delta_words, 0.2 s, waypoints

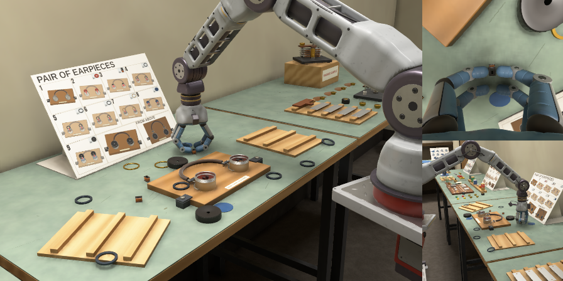R -67 514 1344, 0 100 0, -98 0 -21, 12, tips 18 -14 130, 18 14 130, -18 14 131, -18 -14 131. Camera 1336, -1 34 94, 100 2 0

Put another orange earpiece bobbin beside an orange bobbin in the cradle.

R close 6t500502500i500495500m500495500r500505500
